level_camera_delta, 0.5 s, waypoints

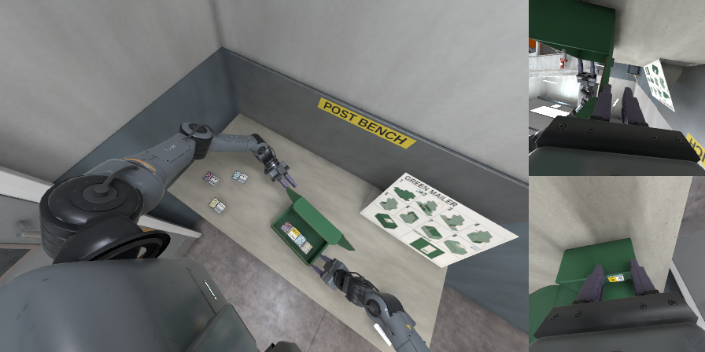R 236 854 -38, -35 86 37, -72 0 -69, 47. L 130 787 287, 65 31 -70, 73 0 68, 22. Base. Camera 943, 0 92 40, 100 0 0

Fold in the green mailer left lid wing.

R499506498499500500500 L489500477501500499549 B500500500
